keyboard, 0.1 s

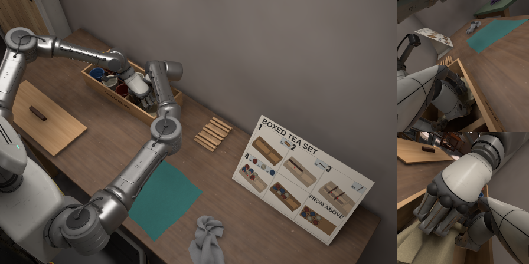R -223 1251 1059, -1 100 1, -79 -2 61, 31, tips 15 27 135, 25 74 136, 7 74 135, -11 75 131. L -273 1249 996, 1 100 -1, -79 2 61, 32, tips 15 -27 134, 25 -75 135, 7 -74 135, -11 -75 132. Base. Camera 1300, -2 83 56, 100 2 0

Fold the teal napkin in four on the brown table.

R> a1 r6 L> r6
